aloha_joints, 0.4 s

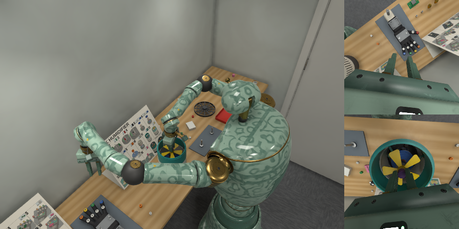R joints 113 -10 -101 86 -103 93 -131, 378 128 214, 2 1 -100, -28 96 0, 20. L joints 123 49 -115 59 147 -139 11, 519 503 320, -22 26 -94, 74 67 1, 28. Torso joints 323. Base. Camera -170 737 1251, 47 -54 -69, -79 -61 -6
[2.150, 0.850, -2.010, 1.036, 2.558, -2.431, 0.188, 0.26, 1.968, -0.180, -1.763, 1.501, -1.793, 1.616, -2.280, 0.19, 0.323, 0.000, 0.000, 0.000]

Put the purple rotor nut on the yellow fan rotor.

[2.152, 0.851, -2.010, 1.037, 2.558, -2.431, 0.189, 0.26, 1.965, -0.191, -1.764, 1.500, -1.790, 1.618, -2.271, 0.00, 0.322, 0.000, 0.000, 0.000]
